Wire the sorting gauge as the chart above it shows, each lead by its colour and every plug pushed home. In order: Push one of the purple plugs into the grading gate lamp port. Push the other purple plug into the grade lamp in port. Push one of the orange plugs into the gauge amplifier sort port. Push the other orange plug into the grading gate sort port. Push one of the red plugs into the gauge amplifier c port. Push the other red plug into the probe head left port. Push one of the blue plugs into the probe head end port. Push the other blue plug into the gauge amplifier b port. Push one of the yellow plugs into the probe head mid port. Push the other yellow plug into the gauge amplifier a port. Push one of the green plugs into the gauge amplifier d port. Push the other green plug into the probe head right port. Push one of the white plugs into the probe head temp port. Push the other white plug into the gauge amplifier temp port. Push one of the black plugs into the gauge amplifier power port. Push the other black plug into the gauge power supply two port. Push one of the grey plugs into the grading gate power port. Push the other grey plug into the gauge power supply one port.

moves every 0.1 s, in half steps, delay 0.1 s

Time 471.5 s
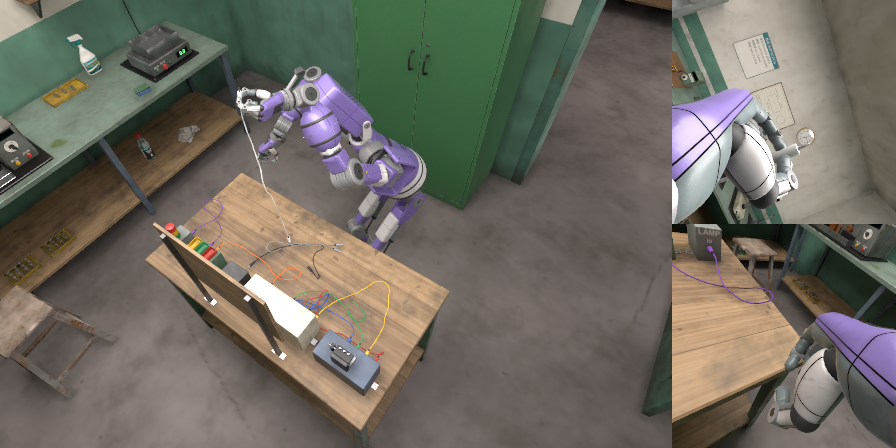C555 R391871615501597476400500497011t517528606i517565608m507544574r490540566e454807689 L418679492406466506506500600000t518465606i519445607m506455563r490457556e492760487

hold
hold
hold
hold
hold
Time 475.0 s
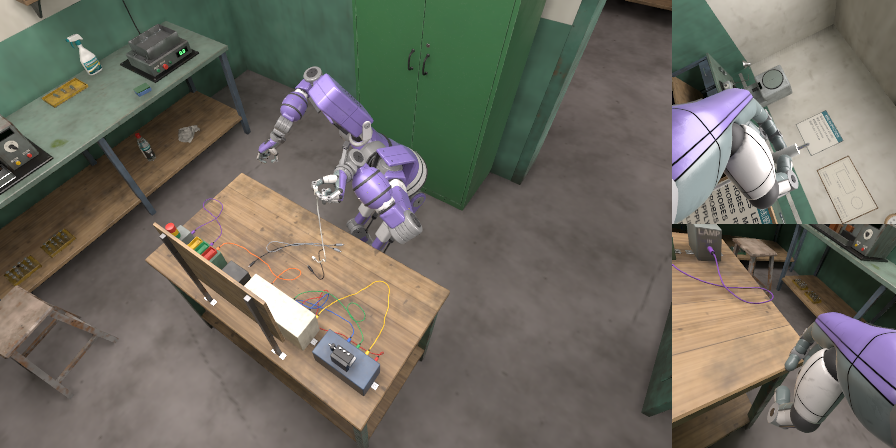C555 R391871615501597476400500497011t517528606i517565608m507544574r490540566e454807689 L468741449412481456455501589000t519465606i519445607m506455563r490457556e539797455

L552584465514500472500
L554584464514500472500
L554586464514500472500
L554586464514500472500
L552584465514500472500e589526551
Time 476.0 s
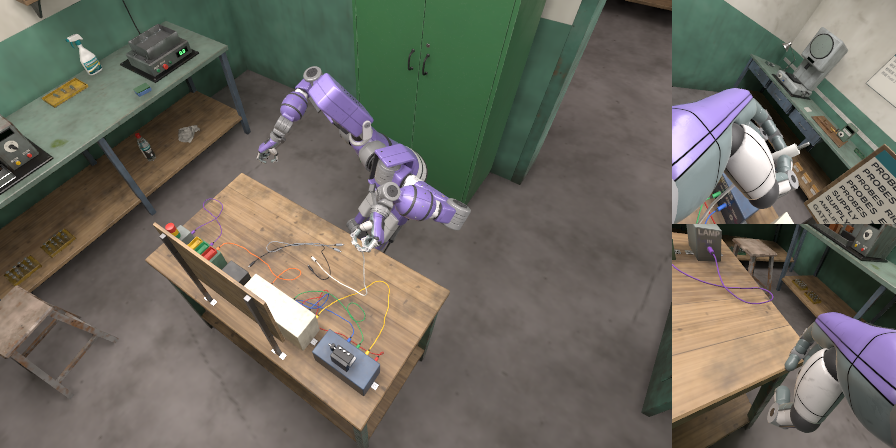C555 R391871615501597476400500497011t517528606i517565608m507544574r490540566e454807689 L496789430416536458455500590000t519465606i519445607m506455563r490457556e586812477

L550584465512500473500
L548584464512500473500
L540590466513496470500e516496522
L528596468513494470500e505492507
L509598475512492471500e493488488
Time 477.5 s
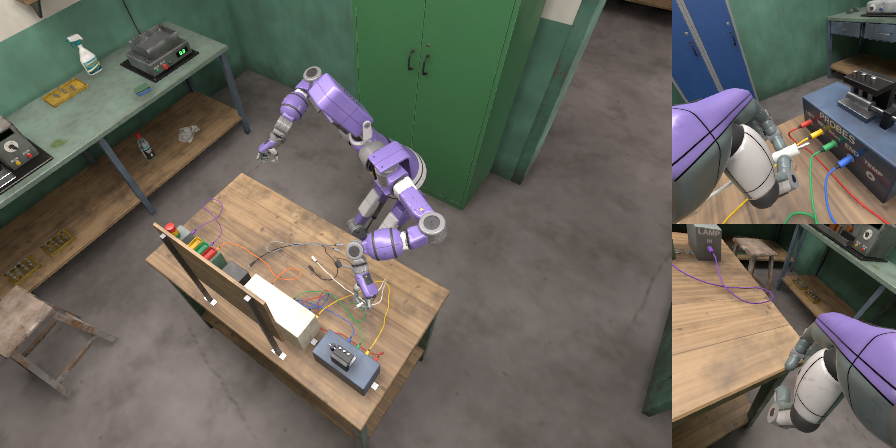C555 R391871615501597476400500497011t517528606i517565608m507544574r490540566e454807689 L496867414478591464434513574000t519465606i519445607m506455563r490457556e565810462

L465578489515472480500
L467570490516470482500
L469564489517470484500
L475550491515474489500e415520495
L480538493510480493500
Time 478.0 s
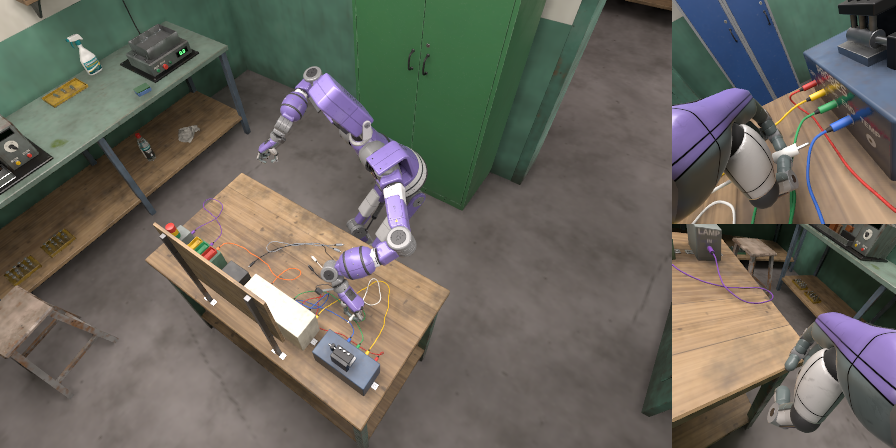C555 R391871614501597476400500497011t517528606i517565608m507544574r490540566e454807689 L488887411502597476419516557000t519465606i519445607m506455563r490457556e537819455

L487520495506490498500
hold
L502500499500500500500
hold
hold
hold
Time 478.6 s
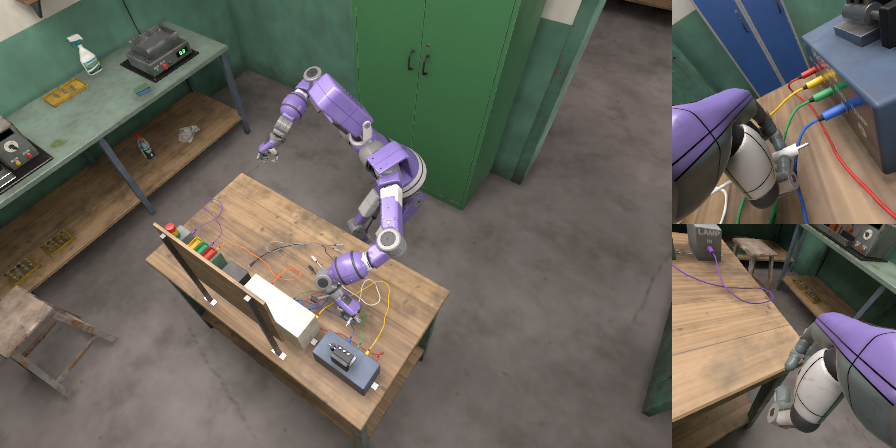C555 R391871615501597476400500497011t517528606i517565608m507544574r490540566e454807689 L486891411506598480416515552000t519465606i519445607m506455563r490457556e528821455

L490504487498504501500
L480508474496506502500
L471512462494508502500
L467514458495508504500
L472510464497506503500
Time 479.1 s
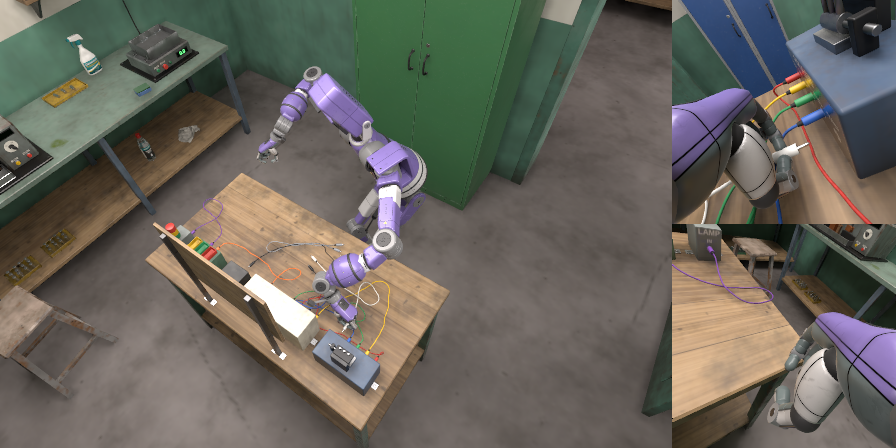C555 R391871615501597476400500497011t517528606i517565608m507544574r490540566e454807689 L482893405504597478418516555000t519465606i519445607m506455563r490457556e524822455

L480502474
L488498483
L492498491
L496500495
hold
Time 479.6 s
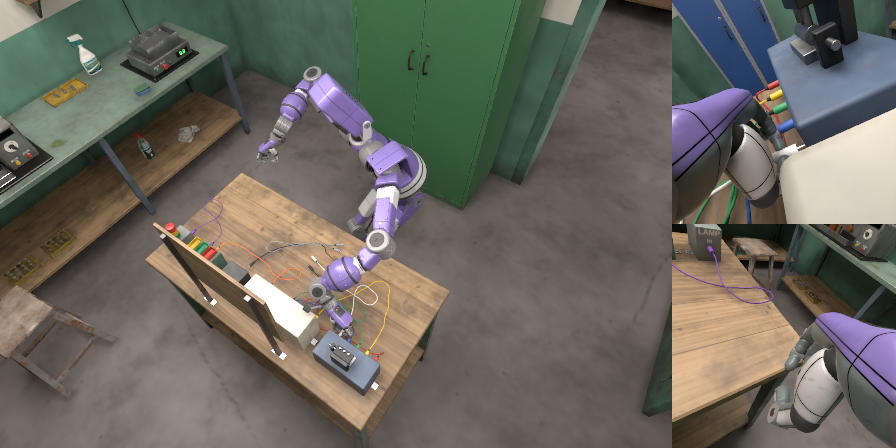C555 R391871615501597476400500497011t517528606i517565608m507544574r490540566e454807689 L478894399502597477419515556000t519465606i519445607m506455563r490457556e518824456

hold
hold
L495500493
L491500489
L489500490
L491502493
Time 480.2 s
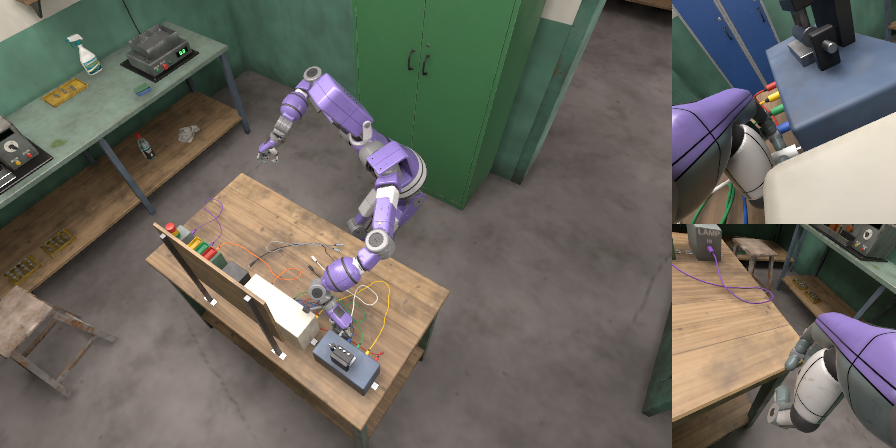C555 R391871615501597476400500497011t517528606i517565608m507544574r490540566e454807689 L477894398502597477419515556000t518465606i519445607m506455563r490457556e517825457

L491500493
L488500492
L487500490
L487500490
L488500492
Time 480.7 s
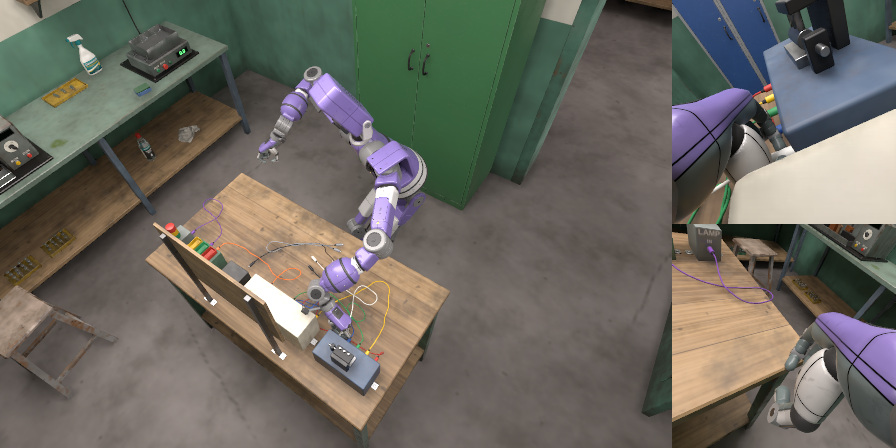C555 R391871615501597476400500497011t517528606i517565608m507544574r490540566e454807689 L476894397502597477419516556000t517464605i519445607m506455563r490457556e515825457

hold
hold
hold
L495500498t502488495i503513492
L497500499t501497499i501504498
L499500498t500501500i500499500
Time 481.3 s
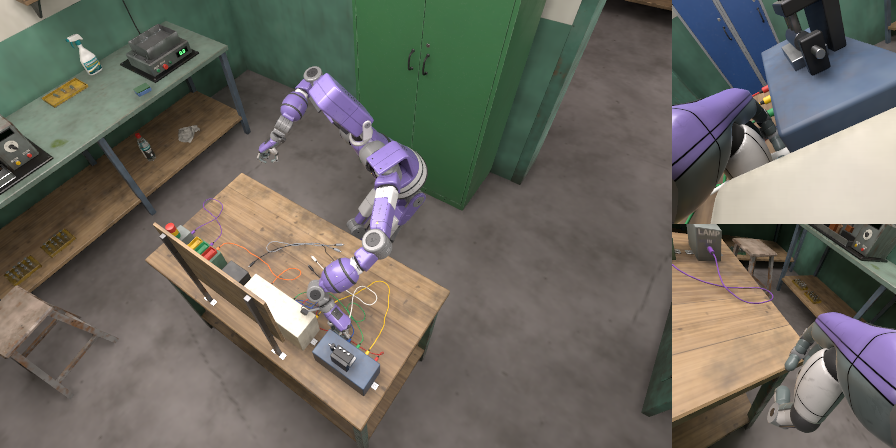C555 R391871615501597476400500497011t517528606i517565608m507544574r490540566e454807689 L476894397502597476419516556000t517465606i519445607m506455563r490457556e515825457

L500500500t500501500i500499500
Lt500502499i500499499
L500498500t500503500i500498500
L502488506t500505500i499494500m500501503r500501502
L506474515i499494500m500501506r500501505
L515462530t500501500m500500507r500501505
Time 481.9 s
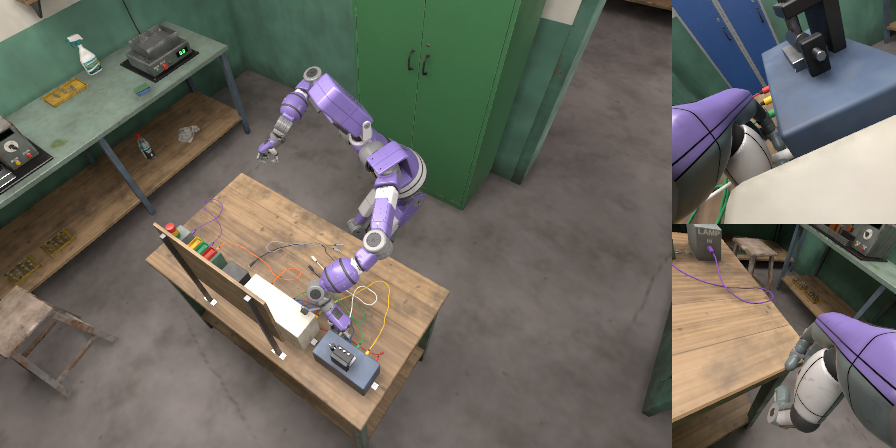C555 R391871615501597476400500497011t517528606i517565608m507544574r490540566e454807689 L476893397502597477419515556006t517469606i518440608m506456563r490457556e516824457

L525454544i500499500m500500506r500501505
L535452561500504500500m500500505r500501505e570470490
L536454574502510499500m500500504r500501504e571470493
L519468570502520499500r500501503e560478498
L496484556504530500500e539488501
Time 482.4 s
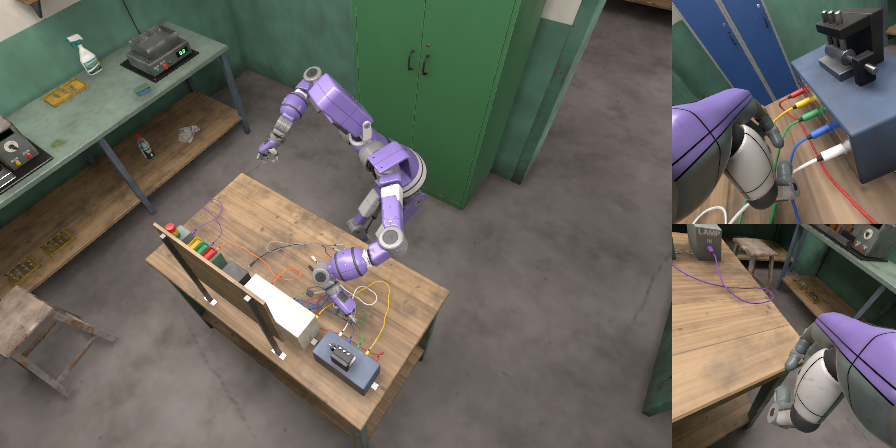C555 R391871615501597476400500497011t517528606i517565608m507544574r490540566e454807689 L482881410501597476421515559009t517470606i518436608m506457573r490459564e531818454

L477496543504536500500e524494501
L469498535504538500500e513498501
L470500530504538500500e513496501
L471500530504538500500
L470500530503538501500
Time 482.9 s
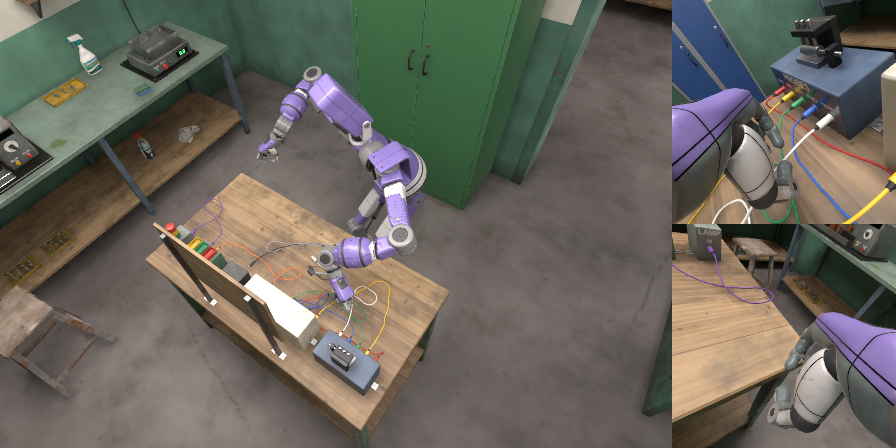C555 R391871615501597476400500497011t517528606i517565608m507544574r490540566e454807689 L477879422494598480443513581009t517470606i518436608m506456574r490459566e538816455

L470502530503536501500
L470500530504538500500
L470500530504538500500
L470500530503536501500
L470500530503538501500
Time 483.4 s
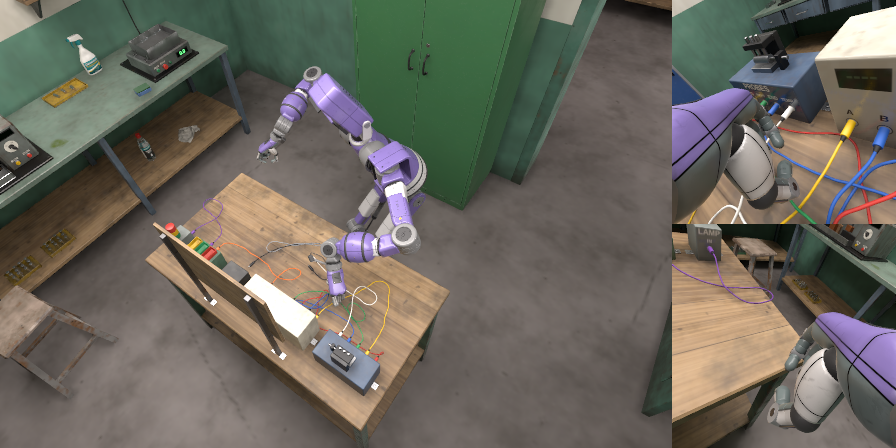C555 R391871615501597476400500497011t517528606i517565608m507544574r490540566e454807689 L469879430488598486475510596009t517470606i518436608m506456574r490459566e541815455

L472500532504538498500
L478502531504536498500
L487504532503538501500
L496506532503538501500
L506508530504536498500
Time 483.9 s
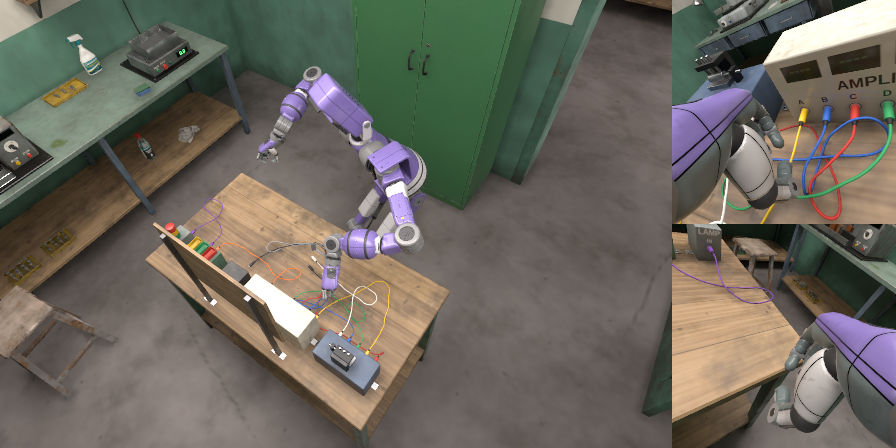C555 R391871615501597476400500497011t517528606i517565608m507544574r490540566e454807689 L462879438485599493506508599009t517470606i518436608m506456574r490459566e545815455

L511510530504538498500
L513510531504538498500
L516510532504538498500
L516512532504538498500
L515512530502536499500
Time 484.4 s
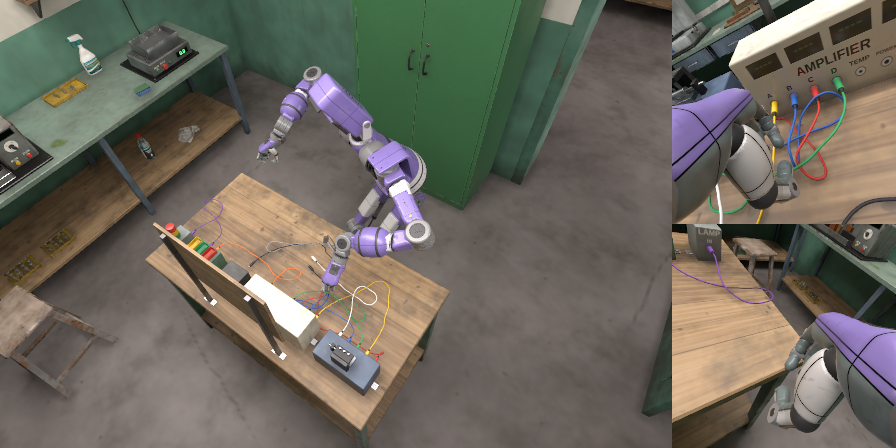C555 R391871615501597476400500497011t517528606i517565608m507544574r490540566e454807689 L465882448485599501543505590009t517470606i518436608m506456574r490459566e555814458

L513510531501536497500
L513510531501538497500
L513510531503538497500
L516512532503538497500
L514510533501536497500
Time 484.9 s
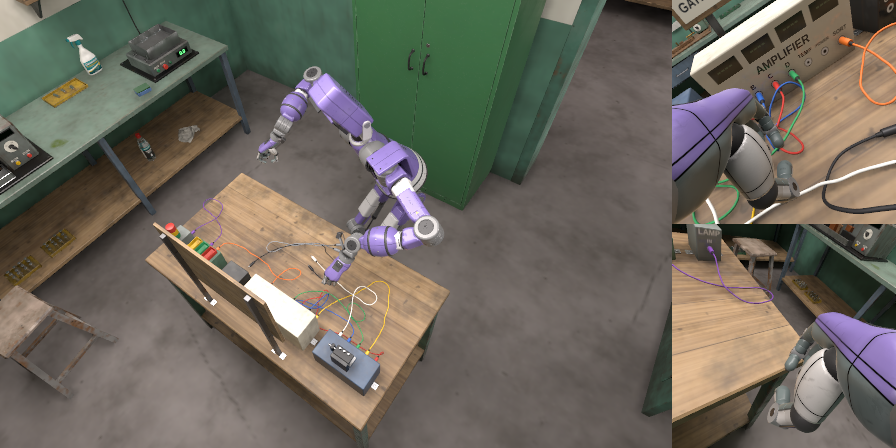C555 R391871615501597476400500497011t517528606i517565608m507544574r490540566e454807689 L469885456489599507571503570009t517470606i518436608m506456574r490459566e562812461

L513510531502536499500
L511508526502532499500
L511508519501524497500
L505504511501514497500
hold
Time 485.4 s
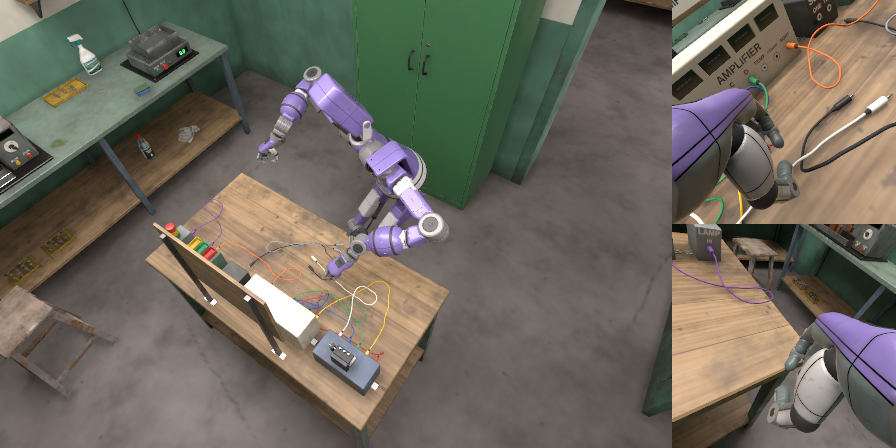C555 R391871615501597476400500497011t517528606i517565608m507544574r490540566e454807689 L472887464494599510589501546009t517470606i518436608m506456574r490459566e566811462

L500500500
hold
hold
B502496500
B506489501
B510481501
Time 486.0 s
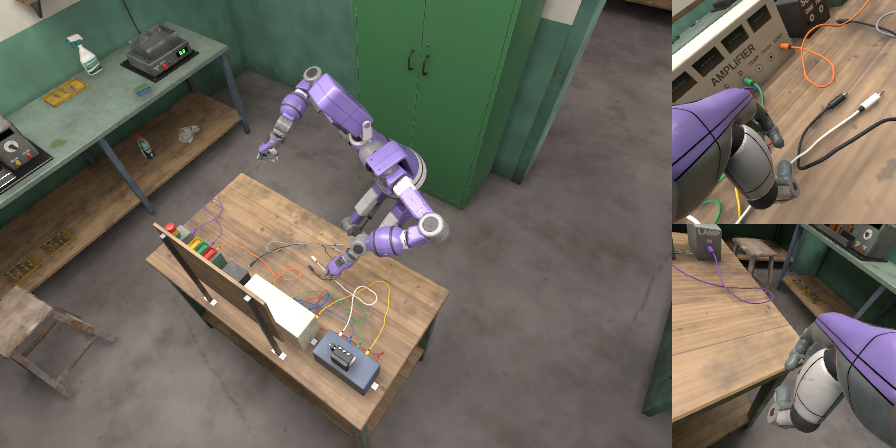C555 R391871615501597476400500497011t517528606i517565608m507544574r490540566e454807690 L472888464495599511590500544009t517470606i518436608m506456574r490459566e566811463

B514474501
B516469500
B516468501
B515470501
B514473501
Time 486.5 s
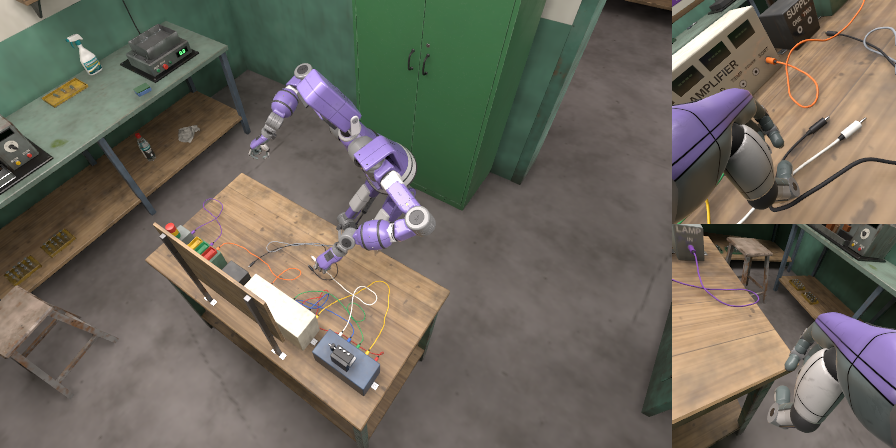C555 R378871623501597476400500497011t517528606i517565608m507544574r490540566e441807698 L460888473495599511590500544009t517470606i518436608m506456574r490459566e554811472

B511479500
B507487500
B503495500
hold
hold
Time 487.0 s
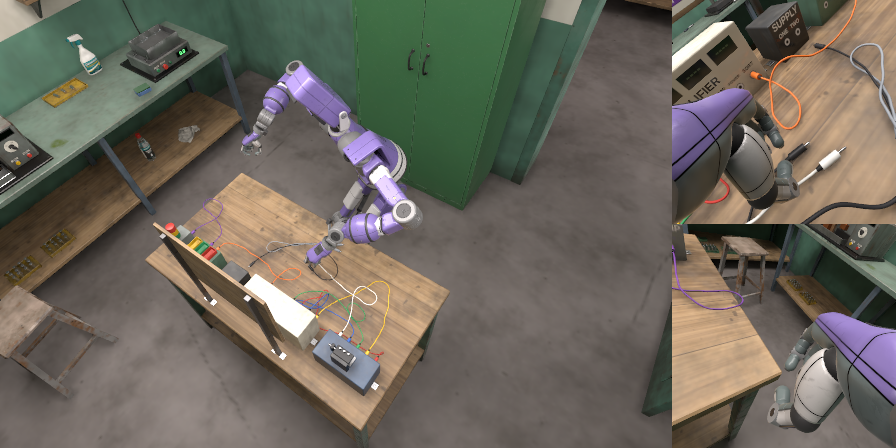C555 R368871630501597476400500497011t517528606i517565608m507544574r490540566e432807705 L451887480495599511590500544009t517470606i518436608m506456574r490459566e545811478

hold
hold
hold
hold
hold
L494512511500498500500t500502500i499498500
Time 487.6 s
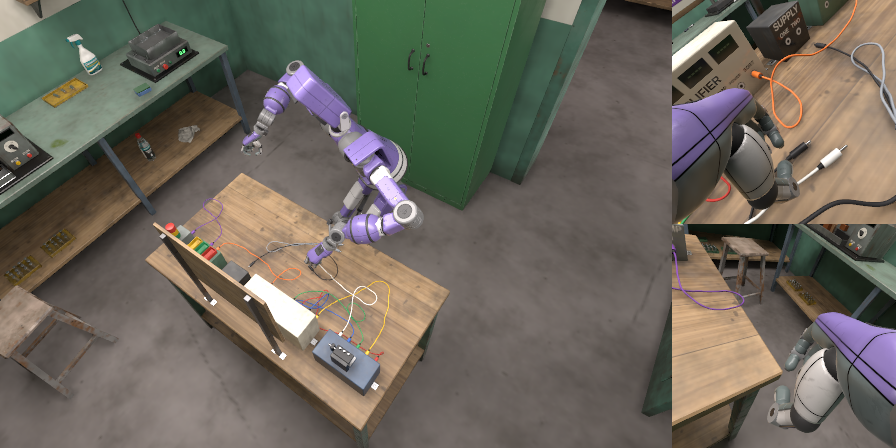C555 R369871629501597476400500497011t517528606i517565608m507544574r490540566e433807705 L452888480495599511590500544009t517470606i518436608m506456574r490459566e545811478

L489528524500496500500
L485542535500494500500i500498500
L482548538500492500500
L486548532500492500500
L492542521
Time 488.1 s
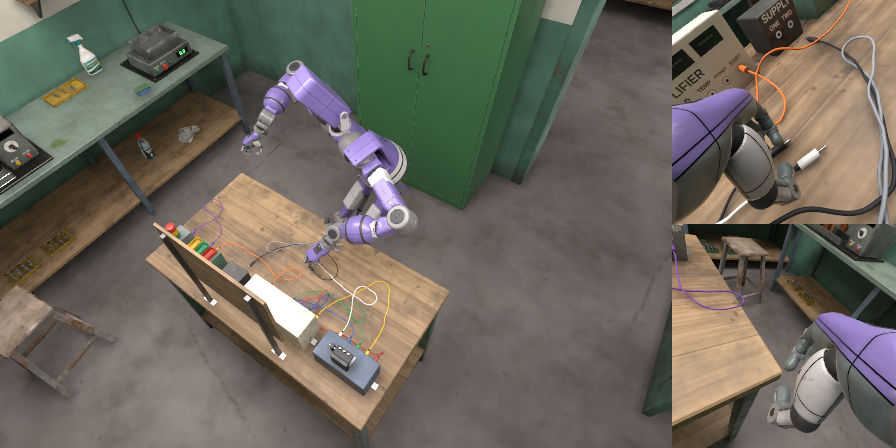C555 R369871629501597476400500497011t517528606i517565608m507544574r490540566e432807705 L448896486495599511588500548012t517472606i518434608m506456574r490459566e538814475

L496534511
L499522503
L500510500
hold
L500502500
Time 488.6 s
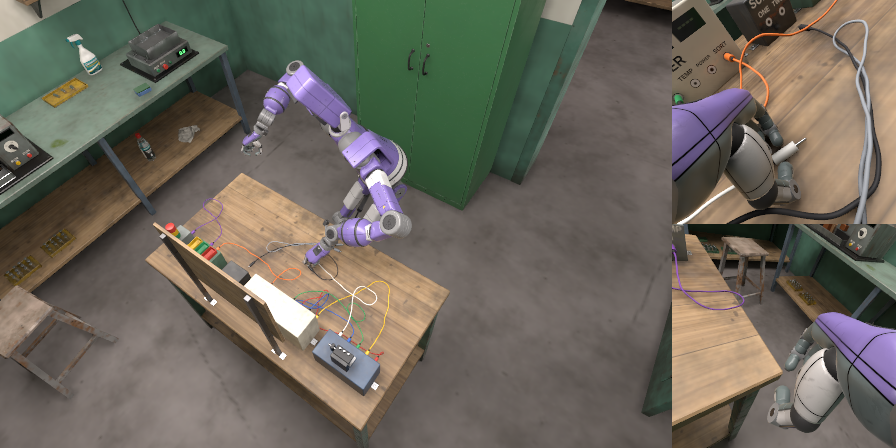C555 R369871629501597476400500497011t517528606i517565608m507544574r490540566e432807705 L447903489494599511587500550012t517472606i518434607m506456574r490459566e533818474

Lt501500501
Lt501498501i500502501
Lt500495501i500504501
Li500505500
Li500505500
Lt500498500i500505500
Li500505500
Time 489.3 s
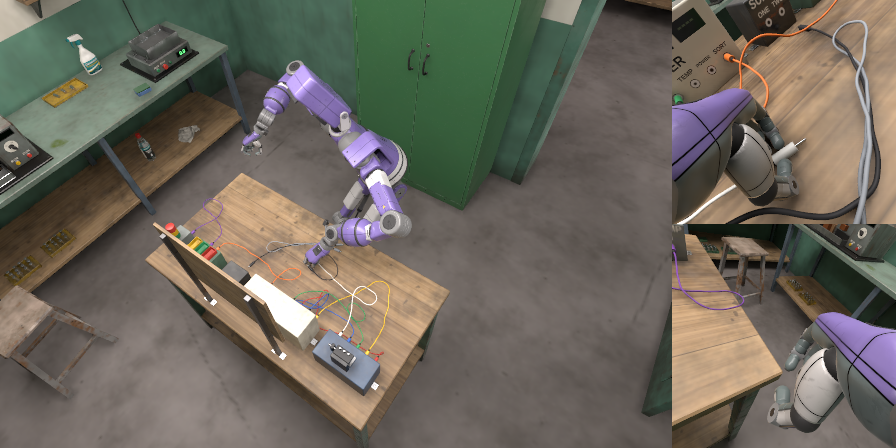C555 R369871630501597476400500497011t517528606i517565608m507544574r490540566e432807705 L447903489494599511587500550005t517468606i518439608m506456574r490459566e533818474

Lt500498500i500505500
Lt501499499i501503499
Lt501491495i502509495m500500498r500500498
Lt503483490i504517489m500500497r500500497
L500500500t503480489i504518488m500500497
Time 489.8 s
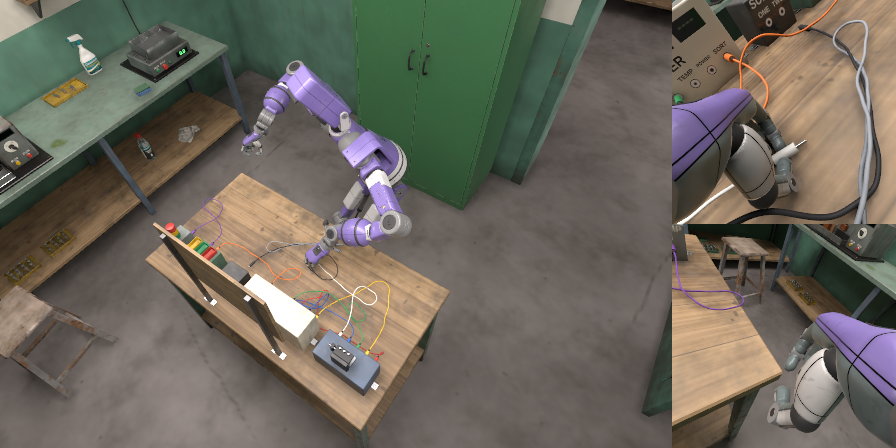C555 R369871630501597476400500497011t517528606i517565608m507544574r490540566e432807705 L447903489494599511587500550001t518466606i519444607m506456573r490459565e533818474

L500490500m500500497r500500497
L500478500i504517489m500500497r500500497
L503456497t502481489m500500497
L503440492i504518488m500500497r500500497
L505438491
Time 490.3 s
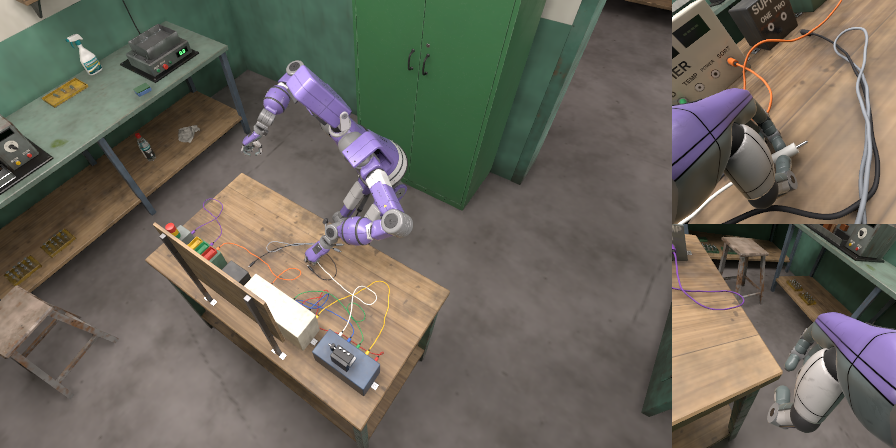C555 R369871629501597476400500497011t517528606i517565608m507544574r490540566e432807705 L447898489494599510587500550000t518464605i519445607m507456568r490459560e535816474

L504450494m500500497r500499497
L502470495
Lm500500497
Lm500499498r500499499
hold
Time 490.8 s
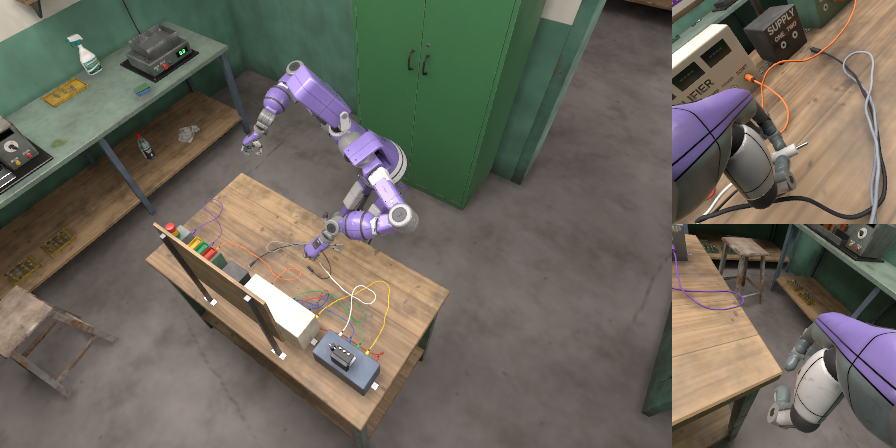C555 R369871630501597476400500497011t517528606i517565608m507544574r490540566e432807705 L448888487494599510587500550000t517464605i519444607m507456564r490458557e541813476

hold
L498500496501490502500
L494500492501480502500
L493500488499472503500
L491500484497466503500
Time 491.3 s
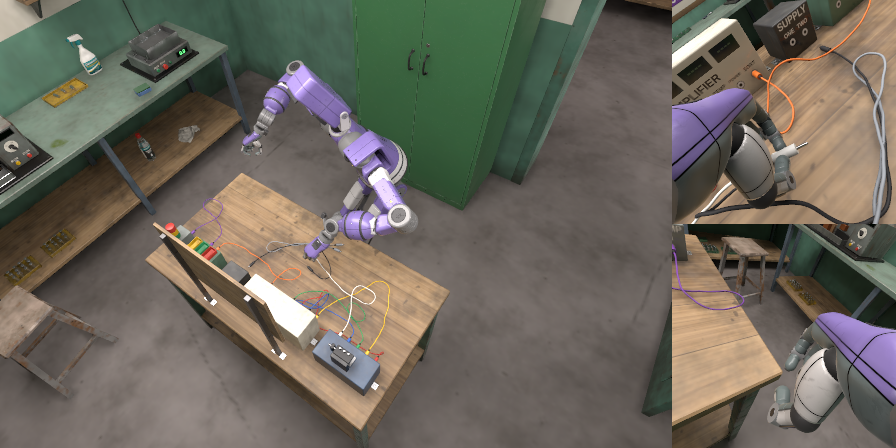C555 R369871629501597476400500497011t517528606i517565608m507544574r490540566e432807705 L447888486492599510582501558000t517464605i519444607m507455563r490458556e540813476

L490500482496464502500
L490500482498464501500
L490500482499464503500
L490500482499464503500
L490500482496464502500
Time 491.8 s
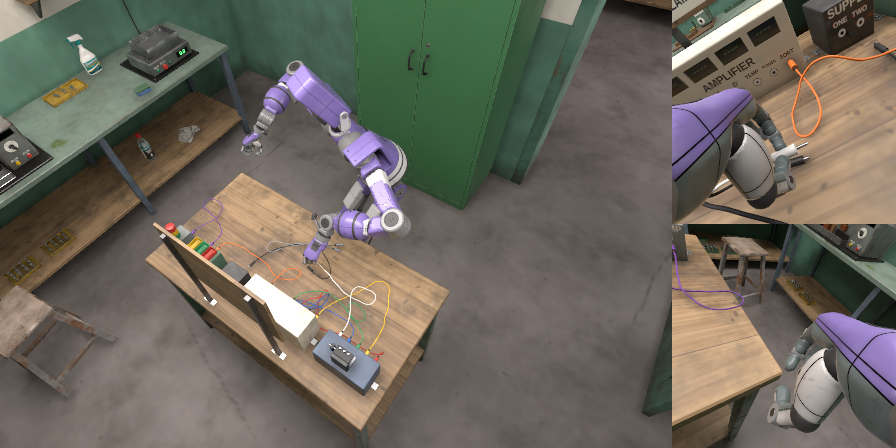C555 R369871629501597476400500497011t517528606i517565608m507544574r490540566e432807705 L445888481487599505558503581000t517464605i519444607m507455563r490458556e533816473

L489500485496464502500e457510490
L489500485498464501500
L488500483498464501500
L491502484496464500500
L491500484496464500500
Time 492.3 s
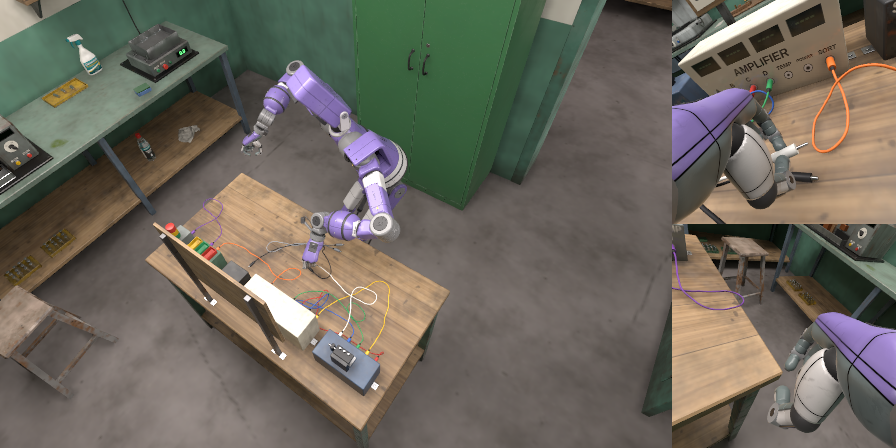C555 R369871629501597476400500497011t517528606i517565608m507544574r490540566e432807705 L442888476485599498527506596000t517464605i519444607m507455563r490458556e523819471

L489500485498464501500
L489500485498462501500
L488500483496462500500
L488500483496464500500
L488500483497464499500e455508502
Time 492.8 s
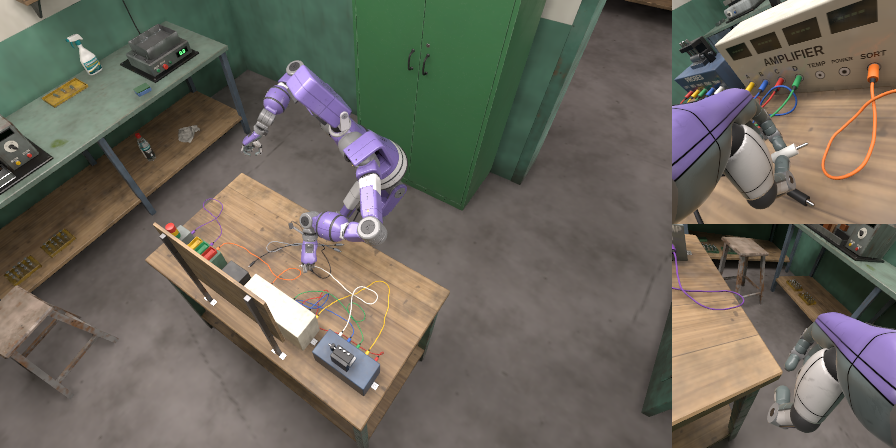C555 R369871629501597476400500497011t517528606i517565608m507544574r490540566e432807705 L439888472486599491493509599000t517464605i519444607m507455563r490458556e511823471

L491500484497464499500e453502503
L489500485496464500500e454508504
L488500483496464500500
L488500483497464499500
L488500483497462499500
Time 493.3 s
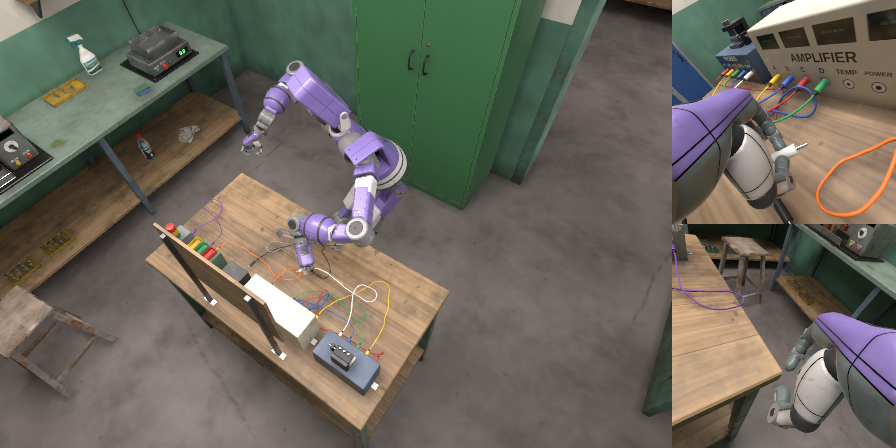C555 R369871629501597476400500497011t517528606i517565608m507544574r490540566e432807705 L437888467491598484461511591000t516464605i519444608m507455563r490458556e500826472

L489500485497462499500
L489500485497464499500
L488500483497466499500e459498511
L488502481497464497500e455488511
L483504475497464497500t505482489r500499499e452492514
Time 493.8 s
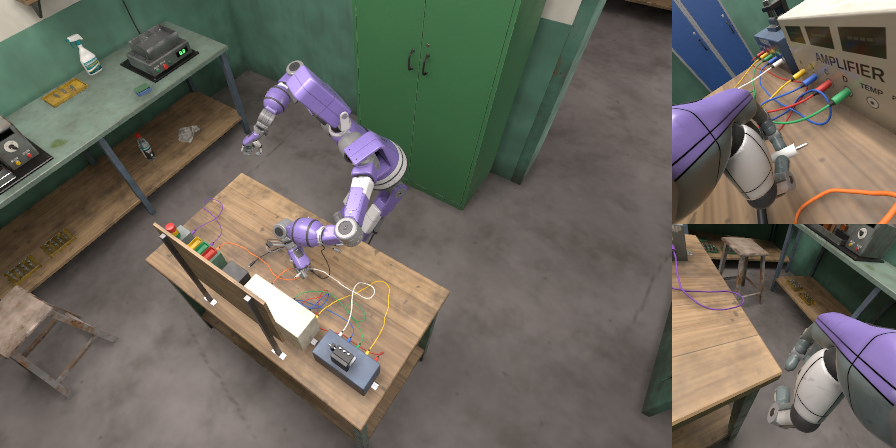C555 R369871629501597476400500497011t517528606i517565608m507544574r490540566e432807705 L434888462498598480433513573000t516464605i519444608m507455563r490458556e489828474

L478510470497466499500e451500517
L476512469497480499500
L479514472500492500500
L488510483500498500500
hold
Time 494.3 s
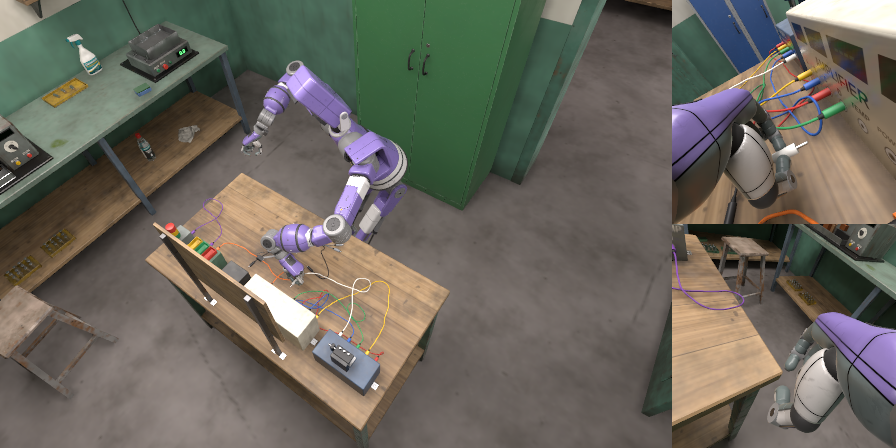C555 R369871629501597476400500497011t517528606i517565608m507544574r490540566e432807705 L429891455504598479419515557000t518464605i519445607m507455563r490457555e478828478

hold
hold
hold
L492504491
L482506479502502499500
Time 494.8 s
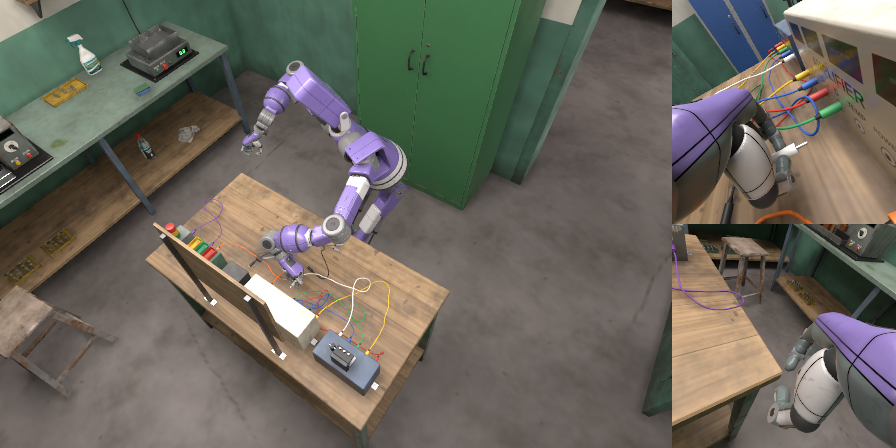C555 R369871629501597476400500497011t517528606i517565608m507544574r490540566e432807705 L429891455504598479420516558000t518464605i519445607m507455563r490457555e477828479

L477508471504502498500
L472510466
L473508468501500497500
L477504473
L482502477
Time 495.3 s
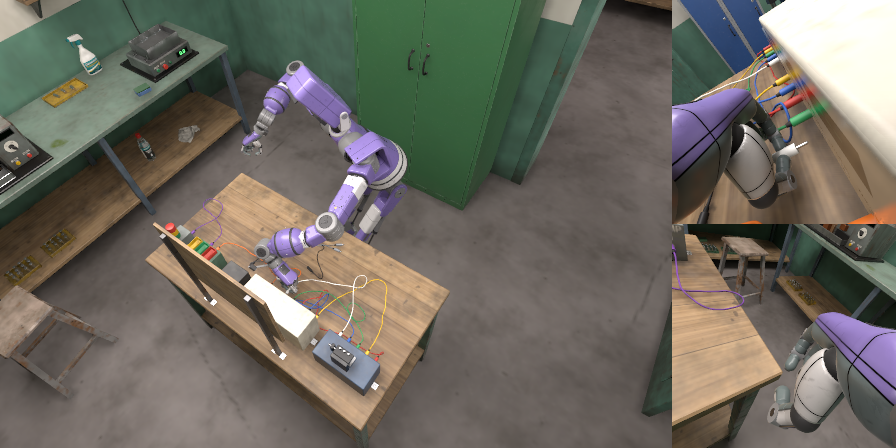C555 R369871629501597476400500497011t517528606i517565608m507544574r490540566e432807705 L423893448505598481420516558000t518464605i519445607m507455563r490457555e470829483

L487500484
L491500489
L495500493
L496500495
hold
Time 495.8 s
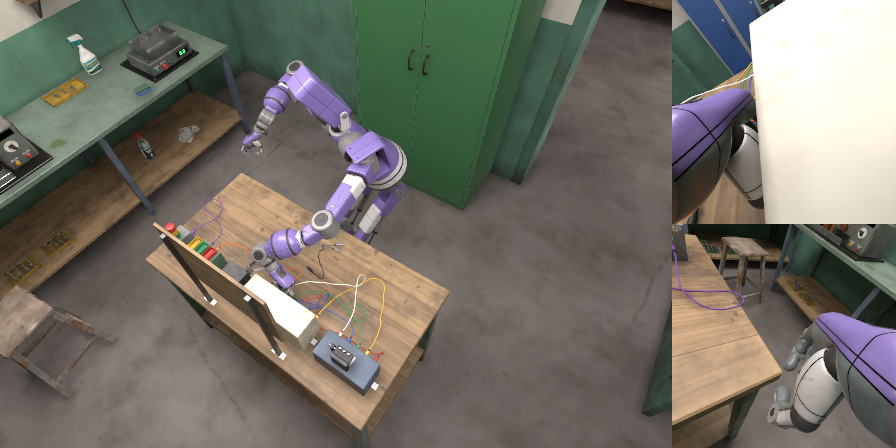C555 R369871630501597476400500497011t517528606i517565608m507544574r490540566e432807705 L420893444506598481420516558000t517464605i519444607m507455563r490457555e466829486

hold
L501500502
L505500507
L513500516502500499500
L520496526
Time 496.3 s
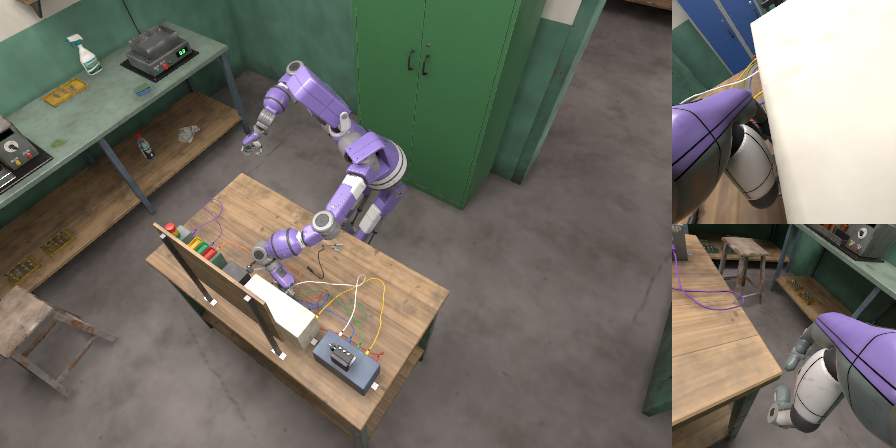C555 R369871629501597476400500497011t517528606i517565608m507544574r490540566e432807705 L420893444505598480420516559000t518464605i519445607m507455563r490457555e467829485

L528492536e532490478
L533488540
L531488537
L524492531
L513496516
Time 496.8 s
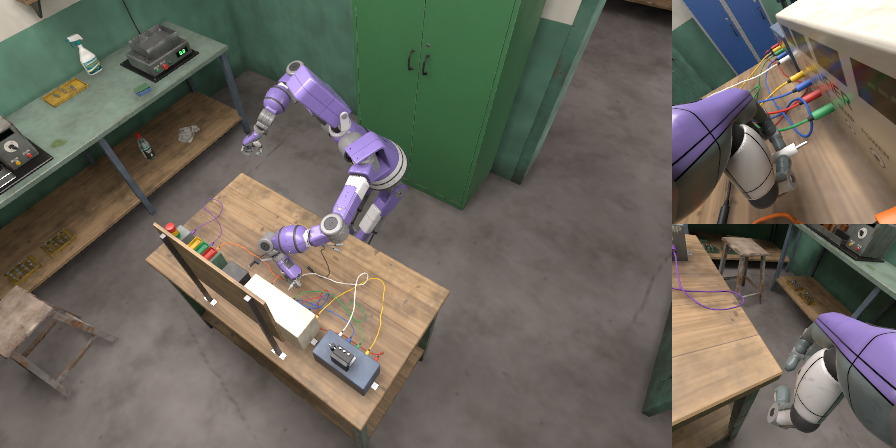C555 R369871629501597476400500497011t517528606i517565608m507544574r490540566e433807705 L428891454505598481421516559000t518464605i519445607m507455563r490457555e476828480

L505498507
hold
hold
L492504491
L482508479
L477512471502502499500
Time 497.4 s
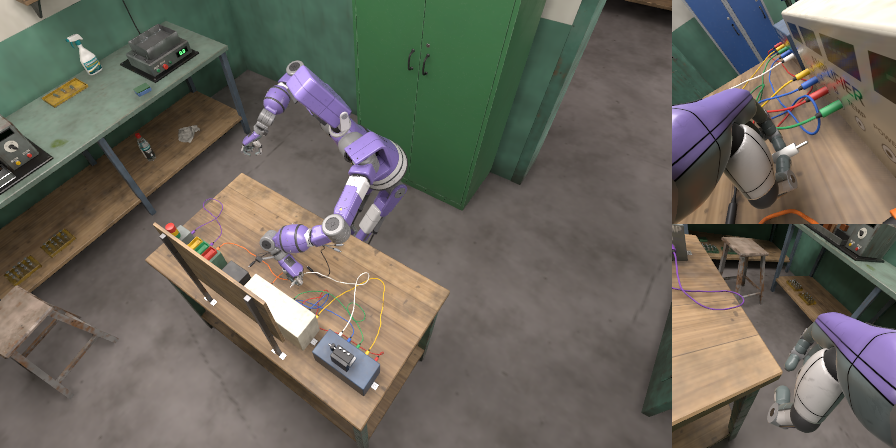C555 R369871630501597476400500497011t517528606i517565608m507544574r490540566e433807705 L428891455506598481420516559000t518464605i519445607m507455563r490457555e477828479

L472512466
L472510466
L477506471
L481504476
L486500482
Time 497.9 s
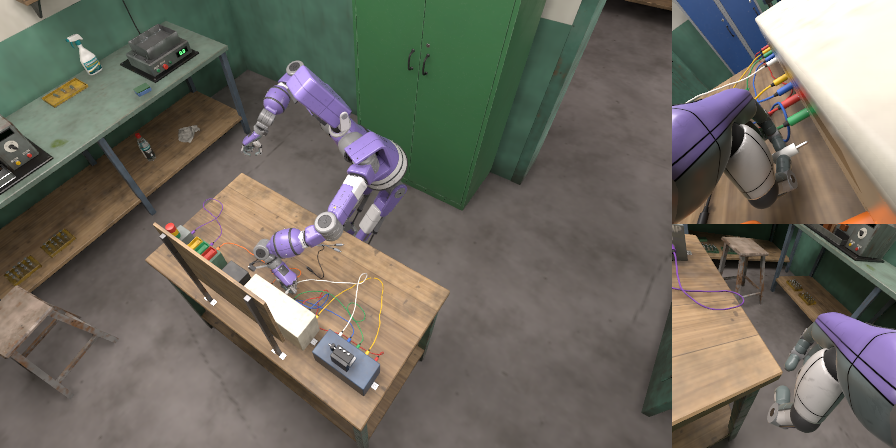C555 R369871629501597476400500497011t517528606i517565608m507544574r490540566e432807705 L422894447506598482421516559000t518464605i519445607m507455563r490457555e469829484

L491500489
L494500492
hold
hold
hold
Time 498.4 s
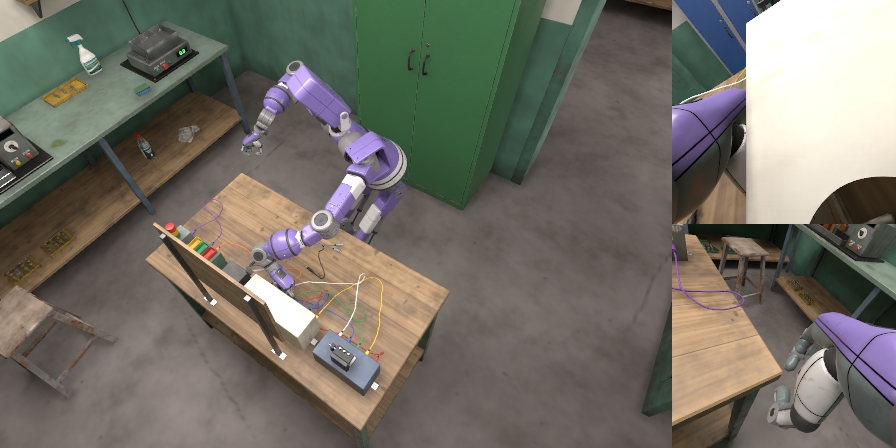C555 R369871629501597476400500497011t517528606i517565608m507544574r490540566e432807705 L420894443506598482421516559000t518464605i519444607m507455563r490457555e466829486

hold
L494500496
L490500491
L489498490
L492500491
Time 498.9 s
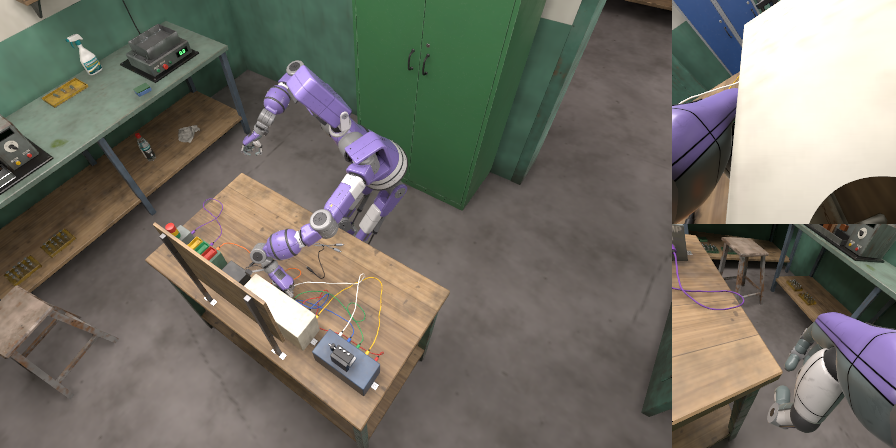C555 R369871630501597476400500497011t517528606i517565608m507544574r490540566e432807705 L419894443506598482421516559000t518464605i519444607m507455563r490457555e465830487

L490500491
L490500491t503482490i504519486
L489500490
L487500490
hold
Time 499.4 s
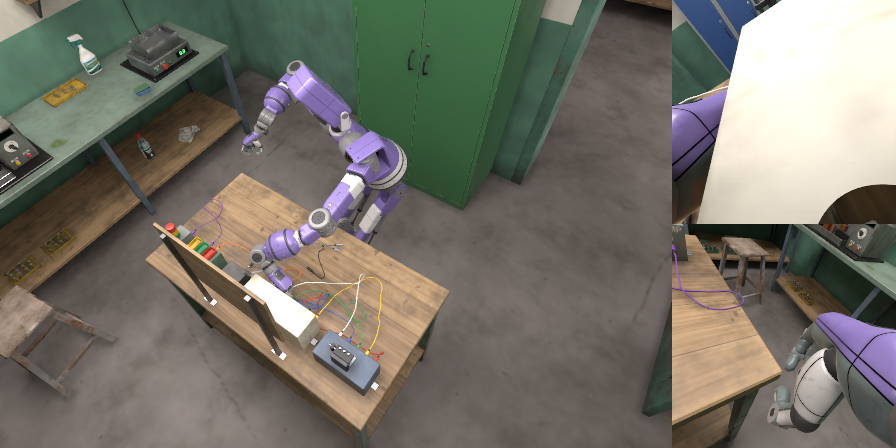C555 R369871630501597476400500497011t517528606i517565608m507544574r490540566e433807705 L418894441506598482421516559000t516464605i519444608m507455563r490457555e463830488

L491500495
hold
hold
L495500498t503486493i503515490
L497500499t501495498i501506497
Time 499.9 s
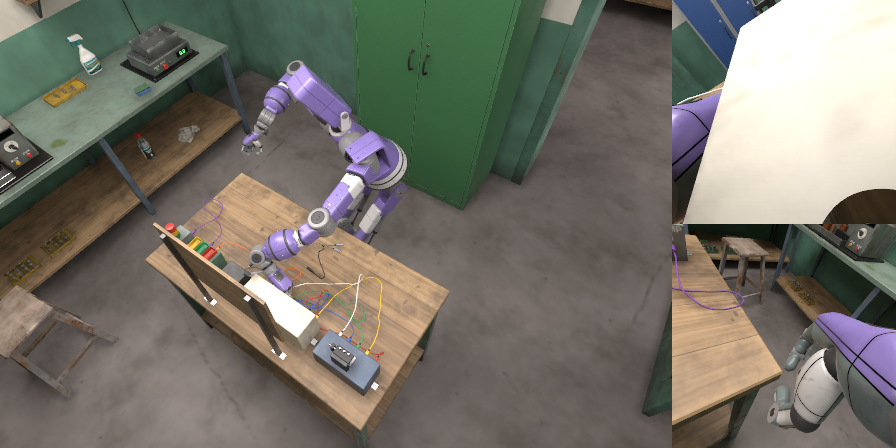C555 R369871630501597476400500497011t517528606i517565608m507544574r490540566e432807705 L418894441506598482421516559000t516464605i519444608m507455563r490457555e462830489

L497500499t500501500i500500501
L498500501t500501500i500499500
Lt500502500i500499499
L500500500t500503501i500499499
L502488506t500506501i499495499m500500502r500501502
L506474513t501504500i500494499m500501505r500501505
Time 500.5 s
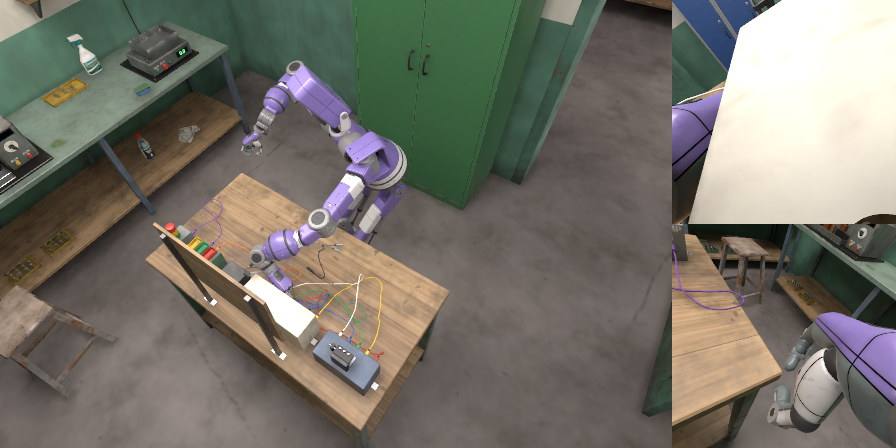C555 R369871629501597476400500497011t517528606i517565608m507544574r490540566e432807705 L418894441505598482421515559004t516467606i518441608m507455563r490457555e463830488

L514462527t501501500i499496500m500500506r500501506e528474473
L527454543i500499500m500500506r500501505
L542450556502504499500m500500506r500501505
L550454561503510501500r500502504e567470458
L547470543503522501500m500501503r500501503e566468465
